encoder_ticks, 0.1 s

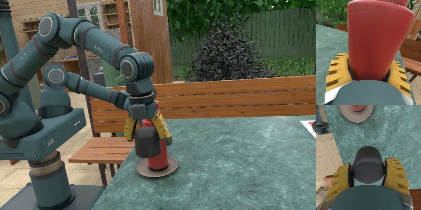R joints -17 54 -53 70 24 64 59, 653 -320 217, 0 0 -100, 100 6 1, 66. L joints 38 106 70 89 -26 10 87, 627 -135 107, 37 -93 -4, -93 -37 0, 69. Torso joints 98. Camera 848 -947 496, -23 93 -28, 97 21 -10
1852,2664,1446,2848,2322,2780,2717,66,2482,3258,2840,3057,1757,2161,3040,69,98

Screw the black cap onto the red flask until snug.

1807,2627,1452,2827,2275,2838,2670,57,2482,3256,2839,3058,1757,2159,3041,59,98
